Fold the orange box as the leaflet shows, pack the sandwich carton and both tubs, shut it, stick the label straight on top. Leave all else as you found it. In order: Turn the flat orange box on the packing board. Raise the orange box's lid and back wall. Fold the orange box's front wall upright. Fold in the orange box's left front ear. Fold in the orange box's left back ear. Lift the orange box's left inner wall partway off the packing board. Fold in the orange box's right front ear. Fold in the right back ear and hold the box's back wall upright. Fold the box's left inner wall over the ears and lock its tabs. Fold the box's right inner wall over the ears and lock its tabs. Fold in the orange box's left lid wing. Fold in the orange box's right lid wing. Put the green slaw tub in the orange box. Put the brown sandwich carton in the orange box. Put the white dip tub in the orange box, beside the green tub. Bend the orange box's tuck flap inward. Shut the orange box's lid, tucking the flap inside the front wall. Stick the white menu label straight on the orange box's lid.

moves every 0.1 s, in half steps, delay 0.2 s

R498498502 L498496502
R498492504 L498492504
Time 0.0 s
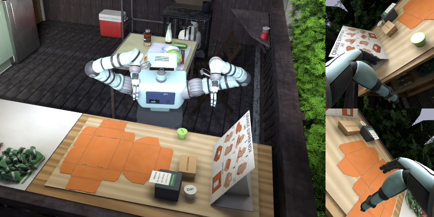C534 R475748661500600500498500400081t513490603i518589604m503590605e409734703 L580761671500600500502500600081t513510603i518411604m503410605e635755729

R498478508498500500500e500480510 L500480506498500500500e500484502
R500464508e500460518 L500464508e500466510
R500452510e500448522 L498452512e498448514
R498448510e504446520 L498446510e496444510
R498446504498500500500e504448518 L498446504e496446506
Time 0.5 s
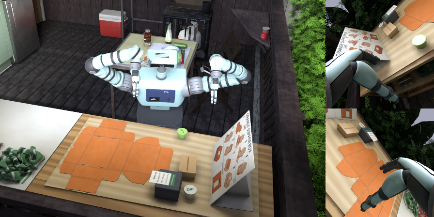C534 R475741662500600500498500400081t513490603i518589604m503590605e409726707 L580755672500600500502500600081t513510603i518411604m503410605e635749731

R498456498e504452514 L498454500e498450506
R498458498e502454514 L498456498498500500500e498450508
R498456500e502452514 L498456500e498450510
R498456502e502452514 L498456504e498450510
R498458504e502454512 L498458504e498450508
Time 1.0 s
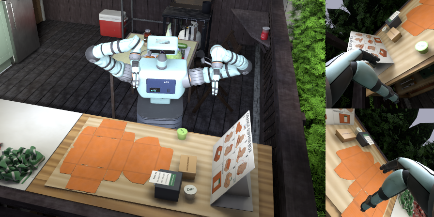C534 R475728662500600499498499400081t513490603i518589604m503590605e410712712 L580742672499600499502501600081t513510603i518411604m503410605e635734733

R500458502e504454510 L498456500e496450504
R500458498e504454510 L500456498e496450504
R498458498e504454512 L500456498e496452502
R498460500502500500500e504456510 L498458500502500500500e496454500
R498462500e504458508 L498460500e496456500
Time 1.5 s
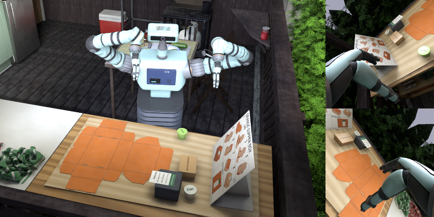C534 R475718662500600499498499400081t513490603i518589604m503590605e411701715 L580731672499600499502501600081t513510603i518411604m503410605e634723735

R498466498e502460508 L498468500e498460502
R498478498e500468506 L498478500e500470502
R498492498e500484502 L498490500
L498498500
hold
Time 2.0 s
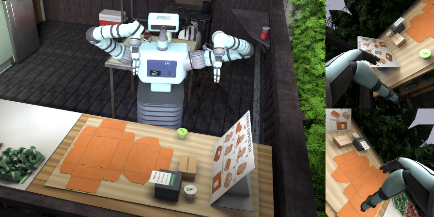C534 R475710661500600500498500400081t513490603i518589604m503590605e412689718 L580724672499600500502500600081t513510603i518411604m503410605e634712737

hold
hold
hold
B499493496
B496480487
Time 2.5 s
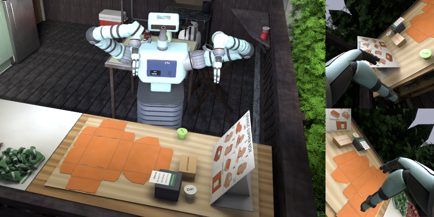C534 R475711661500600500498500400081t513490603i518589604m503590605e412689718 L580724671499600500502500600081t513510603i518411604m503410605e634712736

R488498504500500498500 L488494502500500498500 B492466478
B490455472
B489448467
B488445465
L506496503 B488447466
